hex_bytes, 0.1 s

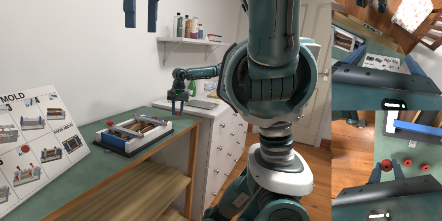R 77 340 1105, 0 100 0, -98 0 19, 31. L -55 -46 516, 0 100 0, -30 0 -95, 110. Base. Camera 1262, 1 28 96, 100 -4 0

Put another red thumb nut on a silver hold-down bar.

8968587878007F85BAFF3800800800800800800000800800800
